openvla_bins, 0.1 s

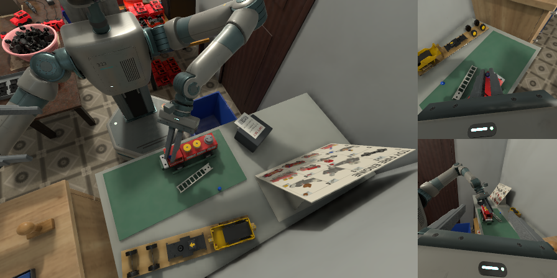R -466 -16 484, 96 -7 26, 17 90 -40, 128. L -140 63 671, -28 89 36, -94 -33 8, 13. Base. Camera 1556, 8 -44 -90

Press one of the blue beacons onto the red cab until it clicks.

128 128 128 128 128 128 255 128 128 128 128 128 128 0 128 128 128
